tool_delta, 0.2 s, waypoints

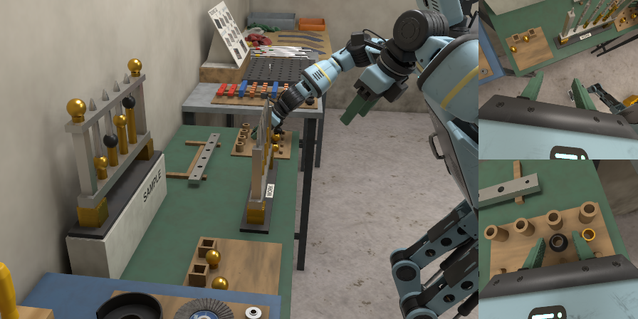R 67 695 1672, -67 73 10, 14 -1 99, 52. L 240 322 880, -37 86 34, 68 0 73, 56. Base. Camera 718, 0 44 90, 100 0 0

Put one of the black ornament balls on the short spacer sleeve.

R500500501 L500501501500500499500 B500500500
